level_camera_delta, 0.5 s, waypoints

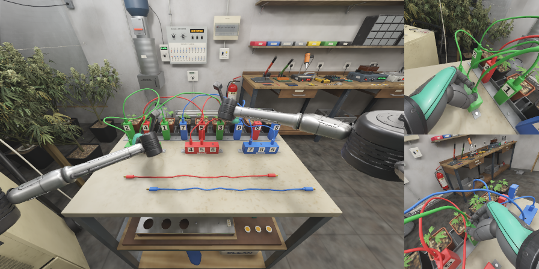R 96 318 586, -37 70 61, 87 3 50, 0, tips 16 38 124, 16 60 126, 7 45 62, -10 43 56, -22 41 51. L -231 382 487, 13 68 72, 98 1 -18, 0, tips 16 -36 123, 16 -58 125, 7 -45 63, -10 -43 56, -22 -42 51. Base. Head 0 28. Camera 451, 0 58 82, 100 0 0

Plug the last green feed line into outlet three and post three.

R497517499499500500500t505537480i508462478m500500500r500499500l500500500 L501515502500500500499t505466482i508535480m500500501r500501500l501500500 B500500500
